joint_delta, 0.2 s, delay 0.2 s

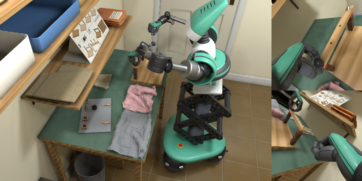R joints -5 66 26 91 128 -69 -70, 477 -417 163, 31 41 -86, 53 68 51, 0, tips 35 65 102, 20 42 64, 5 40 64, -10 38 59, -22 37 55. L joints 131 33 -119 114 78 -43 55, 503 3 174, 1 -1 -100, -83 56 -1, 27, tips 19 -25 124, 24 -67 125, 5 -67 125, -10 -43 56, -22 -42 51. Torso joints 198. Base. Camera 133 1469 1286, 18 -72 -67, -97 -25 0

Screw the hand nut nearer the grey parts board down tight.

R501501498500500501501500t500500501i500500500m500500500r500499500l500500500 L457532531462637545203484t493476492i498513496m501511496r500500500l501501500 B500500500
